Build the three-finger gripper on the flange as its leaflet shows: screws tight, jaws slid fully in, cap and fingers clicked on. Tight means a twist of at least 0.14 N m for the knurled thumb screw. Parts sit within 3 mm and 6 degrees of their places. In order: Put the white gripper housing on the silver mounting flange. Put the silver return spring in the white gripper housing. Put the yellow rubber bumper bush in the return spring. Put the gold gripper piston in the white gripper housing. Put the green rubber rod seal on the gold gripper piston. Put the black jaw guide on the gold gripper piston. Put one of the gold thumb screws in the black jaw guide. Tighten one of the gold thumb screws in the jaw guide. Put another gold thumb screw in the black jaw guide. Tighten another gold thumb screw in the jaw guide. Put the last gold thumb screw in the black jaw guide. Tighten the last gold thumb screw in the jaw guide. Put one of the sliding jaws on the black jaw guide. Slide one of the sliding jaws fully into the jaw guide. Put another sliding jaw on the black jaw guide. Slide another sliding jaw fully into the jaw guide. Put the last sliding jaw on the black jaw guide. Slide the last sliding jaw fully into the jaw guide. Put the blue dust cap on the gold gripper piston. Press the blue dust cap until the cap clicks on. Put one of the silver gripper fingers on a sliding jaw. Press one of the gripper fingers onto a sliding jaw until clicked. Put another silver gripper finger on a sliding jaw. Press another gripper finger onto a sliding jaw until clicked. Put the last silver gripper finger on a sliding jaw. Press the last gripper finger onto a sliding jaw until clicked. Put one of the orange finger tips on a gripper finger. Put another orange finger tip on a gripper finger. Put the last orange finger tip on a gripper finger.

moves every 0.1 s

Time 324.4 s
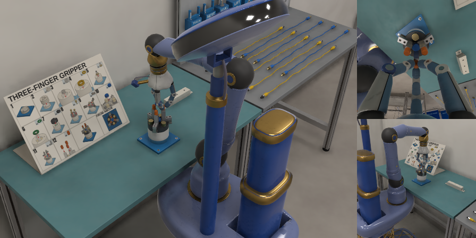C537 R489751600508600503528495596009t500487646i510506647m489506647e548684548

R500504500
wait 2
Rt500503499i497498499m503498499
Rt500499500i500499500m500500501
Ri501500500m499500500
Rt500498500i502501500m499501500
Rt500498500m498501499
Rt500497500i503502500m497502500
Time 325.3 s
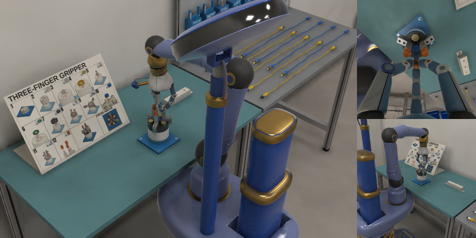C537 R489752600508600503528495596013t500485647i512507647m487506647e548684548

Rt500496500i505503500m496503500
hold
hold
Ri501501500
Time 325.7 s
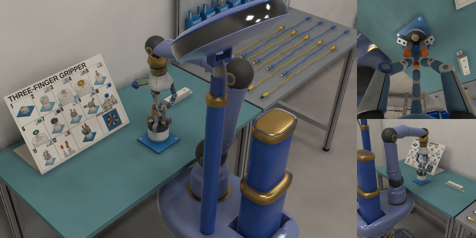C537 R489752600508600503528495596022t500481647i517510647m483509647e548684548

hold
hold
R500491500
R501483501t500498500i502501500m498501500
R503485502t500492500i507504500m493504500
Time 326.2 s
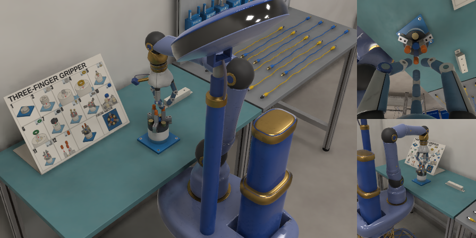C537 R489747600507600504528495596024t500480647i517510647m483510647e548684547

R505490503t500487500i511506500m489507500
R508492505t500483500i515508500m486509500
R512492508t500483500i516509500m485509500
R516493510
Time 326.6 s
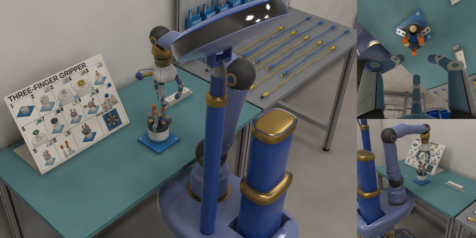C537 R494744603508600503528495596061t500461647i533519647m467519647e549684547

R519493511
R521493513
R522494513
R523495513
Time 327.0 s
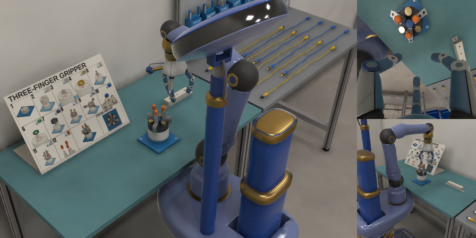C537 R503741609507600503528495596070t500457647i538521647m463521647e551685546

R522496513
R520497513
R518499512
R516500509
